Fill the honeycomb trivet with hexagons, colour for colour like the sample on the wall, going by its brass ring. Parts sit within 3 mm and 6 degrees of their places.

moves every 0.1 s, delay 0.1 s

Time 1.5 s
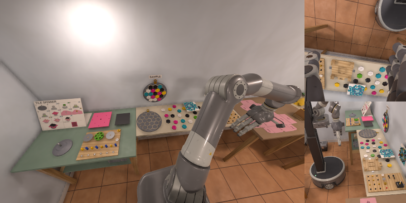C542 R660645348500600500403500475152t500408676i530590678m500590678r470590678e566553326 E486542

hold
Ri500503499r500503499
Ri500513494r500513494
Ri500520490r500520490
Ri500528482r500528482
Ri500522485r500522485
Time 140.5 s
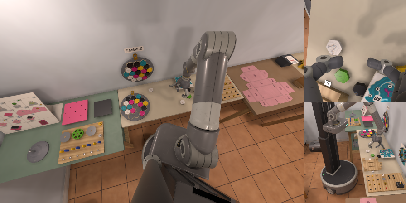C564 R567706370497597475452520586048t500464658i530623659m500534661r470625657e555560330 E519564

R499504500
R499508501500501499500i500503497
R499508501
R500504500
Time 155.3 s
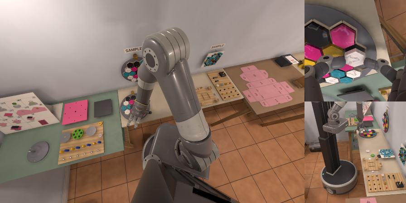C564 R467709321473596505473497404036t500469658i530611668m500528660r470613667e509547308 E519564

R501508499
R501508500500499500500
R500505500
hold
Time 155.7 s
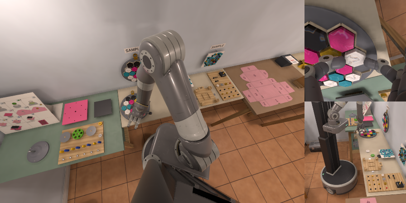C564 R467712320473596505474497404036t500469658i530611668m500528660r470613667e507549309 E519564

hold
R500500500t500501500m500498499r500502499
R500499500t500501500m500500501r500501500
R500496500t500498500m500502500
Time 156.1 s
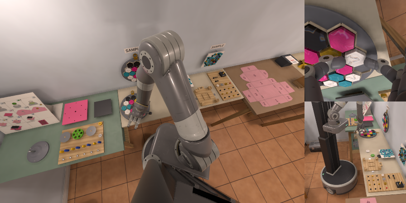C564 R467712320473596505474497404036t500469658i530611668m500528660r470614666e507549309 E519564

R501494500500501500500t500497500m500503500
R508492502499503500500t500494500i500502499m500506500r500501499
R517492505499505499500t500496500i500508494m500505500r500507495
R528493508498507498500i500510492r500509492
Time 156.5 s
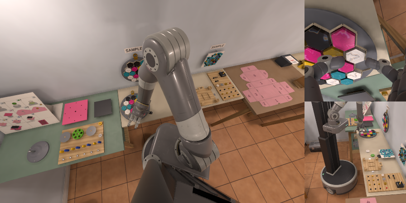C564 R470709321474596505470497405045t500465658i530613666m500532661r470613667e511546308 E519564

R535495510498509498500i500509493
R542497513498509497500i500507494r500509492
R547497514498509497500
R549498515498510498500i500503498
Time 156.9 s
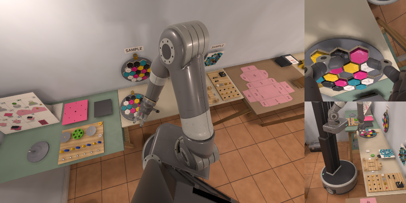C564 R488707327478597506457495410047t500464658i530623659m500534661r470619662e525543312 E519564

R549499514498510497500
R548499514497509497500r500503497
R547499514497509497500r500503497
R549500515498510497500
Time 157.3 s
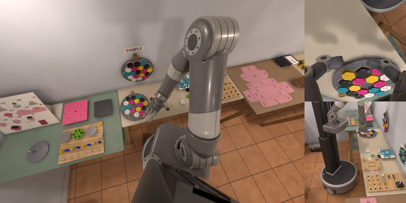C564 R510706333483598504444494417047t500464658i530624658m500534661r470619662e543543315 E519564

R549501515498510497500i500501499r500503497
R547501515498509497500r500506494
R548502515498509497500
R548503514498510497500i500502498r500507494
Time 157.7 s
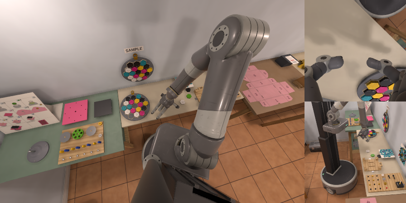C564 R531707340487599504432494427047t500464658i530623659m500534661r470618662e560544315 E519564

R548503515498510497500e529504498
R548503515498509497500r500503497
R548504514498509497500r500503497
R548506514498510497500
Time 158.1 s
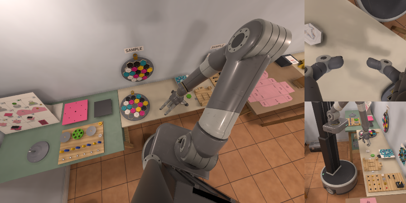C564 R553709346491600502422494437047t500464658i530623659m500534661r470621661e574547314 E519564

R546507514498510497500r500503497
R539508512498510497500r500505496
R530509509498509497500r500503497
R518509506499507497500r500505496
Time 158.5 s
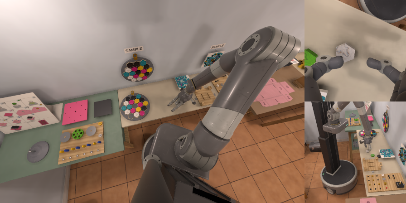C564 R570712352495600499414495450047t500464658i530623659m500534661r470621660e583552315 E519564

R509507503499505498500r500504496
R503504501
R501501501r500502498
hold
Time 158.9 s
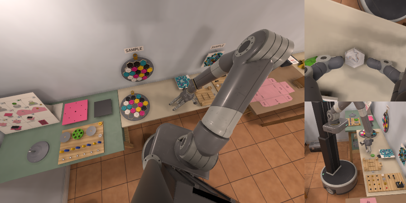C564 R573714353497600499411496454047t500464658i530623659m500534661r470625657e583554317 E519564

R500499500500500499500
hold
hold
R499504500t500503500i500502498m500497499
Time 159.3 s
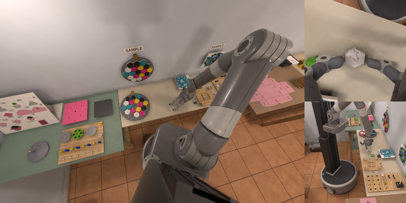C564 R573714353498600499411497454047t500464658i530623659m500534661r470625656e582553317 E519564

R498507500t500504500m500496499
R498505501m500495499
Rt500506500m500495500
Rt500505500m500495500
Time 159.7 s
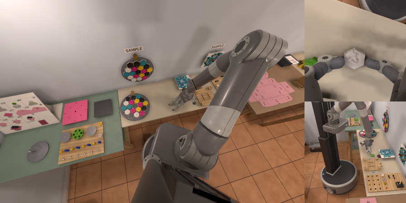C564 R572716353498600499411497454038t500468658i530622659m500529660r470625656e581555319 E519564

Rt500505500m500496500
Rt500499500m500499500
Rt500500499i500500499m500497499r500496504
R500500499i500498502r500493506
R500499500t500502499i500497502m500496499r500493506
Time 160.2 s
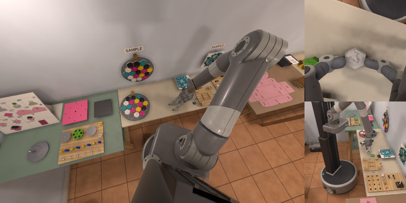C564 R572716353498600499411497454036t500469658i530619662m500528660r470623659e581555319 E519564

R500497500i500499501m500497499
R500495500i500499501r500495504
R497491499r500495504
R492488497500501500500
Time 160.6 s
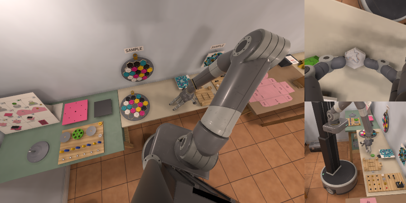C564 R572714353497600499411497454036t500469658i530617664m500528660r470616664e581553317 E519564

R482487494500502500500
R470489491500502500500
R459491489500503500500
R453492487500503500500
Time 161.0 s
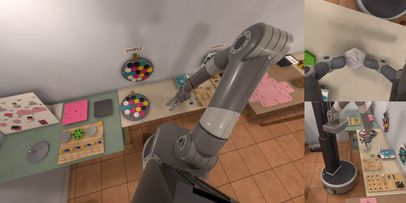C564 R559709349497600499410497457036t500469658i530617664m500528660r470614666e571547316 E519564

R450493485500502500500
R450495485500502500500
R450496485500502500500
R450497485500502501500
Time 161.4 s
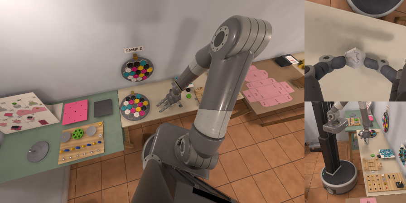C564 R537706342498600499408498460036t500469658i530617664m500528660r470614666e553543315 E519564

R450497485499503501500
R450498485499503500500
R449498486500502500500
R449499485500502501500e458499491
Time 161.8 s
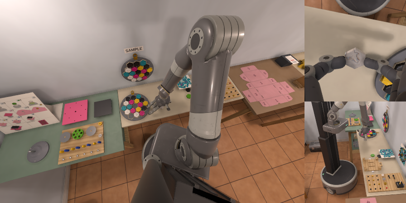C564 R515705336498600499407498464036t500469658i530617664m500528660r470614666e536542313 E519564

R450499485500502501500e460500490
R450500485500502500500e464502489
R450500485500503500500
R450500486500503501500
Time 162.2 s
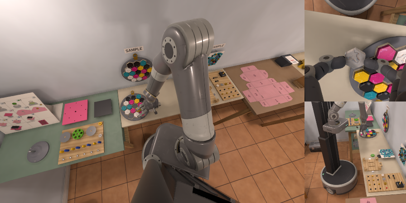C564 R492705329498600499405498468036t500469658i530617664m500528660r470614666e518543308 E519564

R450501486500502501500
R450502485500502501500
R450502485500502500500
R451503486500502500500
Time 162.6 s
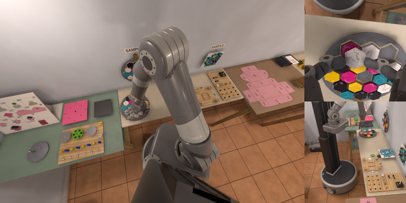C564 R470706323498600500404498472036t500469658i530617664m500528660r470614666e504546302 E519564

R459504488500502501500
R468504490500502501500
R479504494500502501500
R488504497
